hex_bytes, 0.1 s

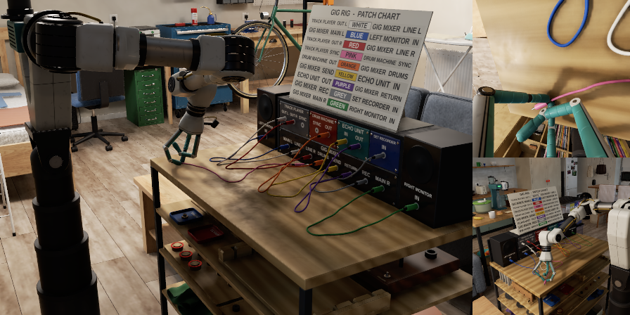R -195 584 1671, -29 95 14, -4 13 -99, 28, tips 0 -10 172, -38 -22 123, -7 4 172. Base. Camera 569, -1 31 95, 100 2 0

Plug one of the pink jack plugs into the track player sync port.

800800800800800800DC880080780E8008008008097F77F3800800800
